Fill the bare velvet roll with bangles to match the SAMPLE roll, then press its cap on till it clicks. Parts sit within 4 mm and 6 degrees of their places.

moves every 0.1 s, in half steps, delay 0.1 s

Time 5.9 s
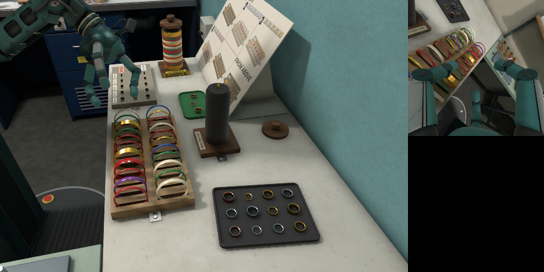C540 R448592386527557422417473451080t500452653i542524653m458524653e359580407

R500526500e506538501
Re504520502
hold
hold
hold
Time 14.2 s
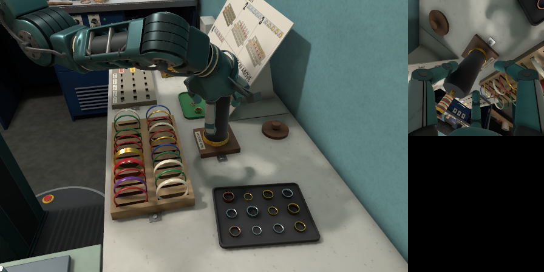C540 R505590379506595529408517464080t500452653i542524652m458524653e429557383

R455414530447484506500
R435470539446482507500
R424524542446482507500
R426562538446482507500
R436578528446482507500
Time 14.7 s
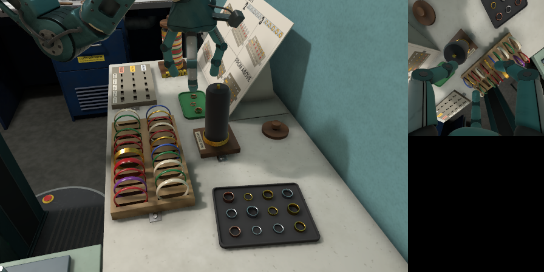C540 R489581386502598480415491448080t500452653i542524652m458524653e422568400

R443590521445484505500
R448592517446484504500
R457586516446482504500
R469578515447482506500
R479566512453484504500
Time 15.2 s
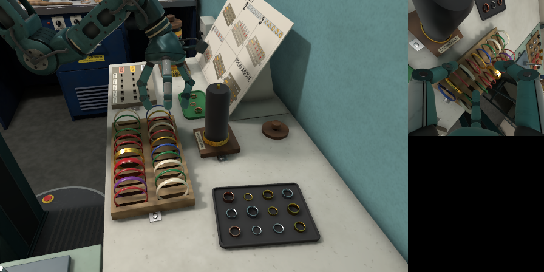C540 R476604390505576436424461448080t500452653i542524652m458524653e398581413

R485552510462488502500
R492536506474492501500
R495524503486494500500
hold
hold
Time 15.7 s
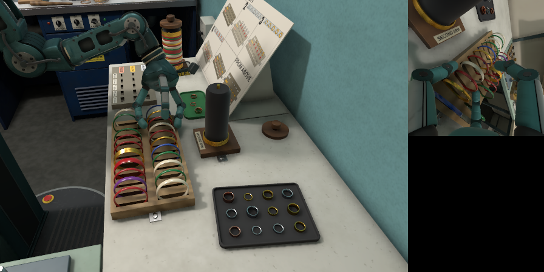C540 R473614391510557418430446454079t500452653i542524652m460523653e392583415

R497504500500500500500
hold
Rm497502500
Rt500503500i498499500m502499500
Rt500509500i493496500m504498500
Rt500508500m501500500
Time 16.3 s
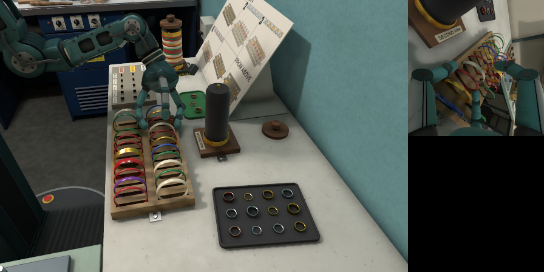C540 R473614391510557418430446454077t500453653i541524652m461522653e392583415

Rt500503499i496498499m504497499
Rt500504499i495497499m509495498
hold
R500496500t500509498i494497499m511494498
R500478500
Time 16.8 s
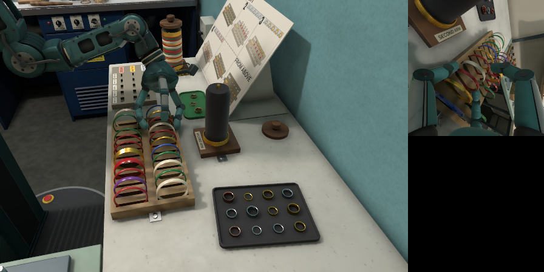C540 R473614391510557418430446454068t500454653i533519652m463521652e392583415

R502458499502502499500
R501444494516506498500
R503440490533510498500
R507440485543512499500
R510440483548514498500
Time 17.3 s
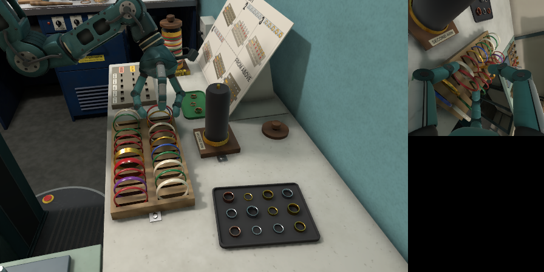C540 R473602390507570429427455449065t500455652i530517651m463522653e398581413

R514442482549516497500
R520446483549516497500
R524452483549516497500
R530456484549514497500
R537464483550514498500
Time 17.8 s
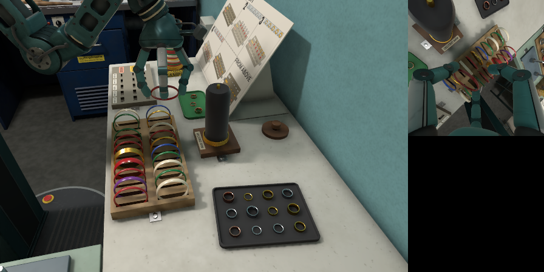C540 R478588387503594467418483445065t500455652i530517651m463522653e414573402

R544470483550514498500
R550480484549516497500
R551490486549516497500
R554498486551514496500
R554504486551514496500
